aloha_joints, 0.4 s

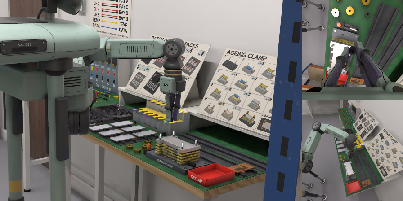R joints -62 113 74 114 63 95 -159, 636 -6 947, 0 0 -100, 97 23 0, 16. Torso joints 583. Base. Camera -547 -1298 1424, 63 74 -23, 77 -64 4
[-1.076, 1.965, 1.293, 1.983, 1.098, 1.654, -2.783, 0.13, 0.583, 0.000, 0.000, 0.000]

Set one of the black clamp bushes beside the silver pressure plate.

[-0.804, 1.983, 1.305, 1.942, 1.091, 1.647, -2.720, 0.10, 0.583, 0.000, 0.000, 0.000]
